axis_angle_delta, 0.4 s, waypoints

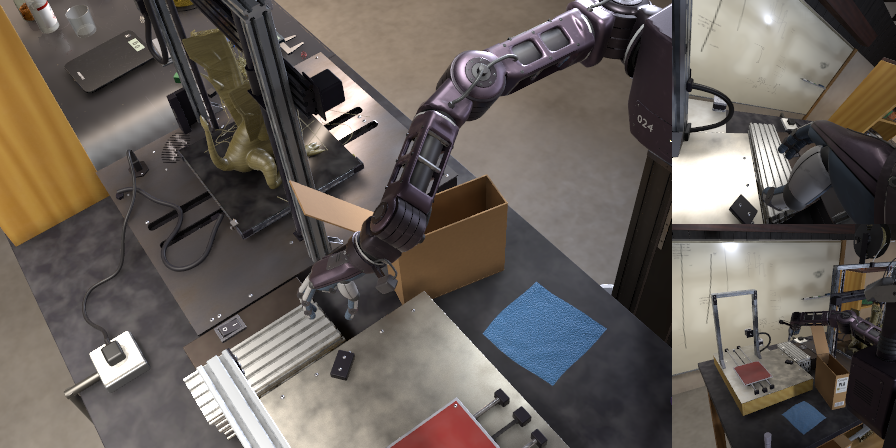R 730 -85 182, 23 11 -97, 75 -66 10, 45, tips 13 11 104, 20 68 105, 5 69 105, -8 34 56, -18 33 51. Camera 945 518 1173, -25 -58 -77, -83 54 -14

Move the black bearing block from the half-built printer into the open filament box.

position: 0.0 0.1 -9.9; rotation: 0.49 -0.76 0.42 0.1; gripper: 4.5; thumb: 0.0 0.0 0.0; index: 0.0 0.0 0.0; middle: 0.0 0.0 -0.1; ring: 0.0 0.0 0.0; little: 0.0 0.0 0.0
